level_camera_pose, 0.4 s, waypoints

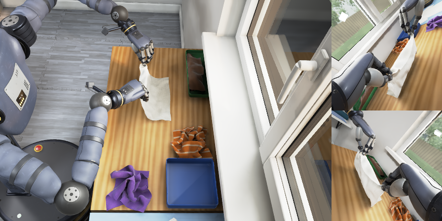R -54 921 749, 33 88 33, 62 -47 63, 0, tips 16 42 124, 19 53 126, 4 46 125, -12 46 122, -28 48 110. L -43 935 946, 25 94 -25, -67 35 65, 0, tips 16 -39 125, 22 -51 126, 4 -47 126, -13 -47 122, -27 -49 109. Base. Camera 1846, 4 80 59, 100 -5 0
R487730437533588533562453563000t500500500i500500500m500500500r500500500l500500500 L489734487525594475433535565000t500500500i500500500m500500500r500500500l500500500 B500500500

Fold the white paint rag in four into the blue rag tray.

R476739437535586537560449562000t501519492i501485494m500495497r500501500l500501500 L479741487527593473433538564000t505460477i495525488m501511493r500499500
